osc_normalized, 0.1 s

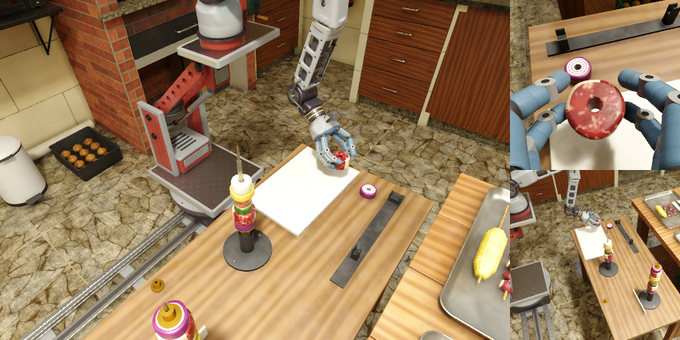R 735 -59 102, 79 -22 -58, -27 -96 0, 45, tips 19 -31 146, 18 30 146, -18 33 147, -18 -33 147. Base. Camera 1068 -861 826, -49 55 -68, 77 63 -4

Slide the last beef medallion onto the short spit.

[-0.029, -0.102, 0.098, 0.001, -0.001, -0.037, 0.27, 0.000, 0.000, 0.000, 0.000, 0.000, 0.000, 0.000, -0.006, 0.002, 0.000, 0.000, 0.000, 0.000, 0.000, 0.000]
